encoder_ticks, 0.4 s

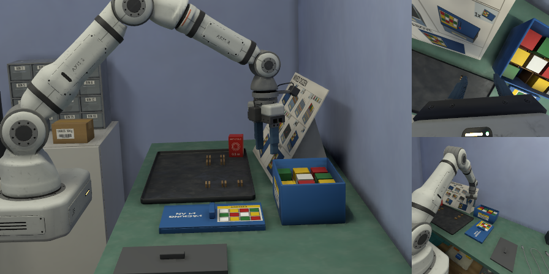R joints -14 39 83 0 58 -16, 660 144 120, 1 -1 -100, 50 -87 1, 60. Torso joints 472. Base. Camera 572 -1500 520, -4 98 -22, 100 4 -4
1893,2494,2992,2043,2703,1867,60,472,0,0,2048

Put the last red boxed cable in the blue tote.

1786,2514,2961,2045,2712,1796,60,472,0,0,2048
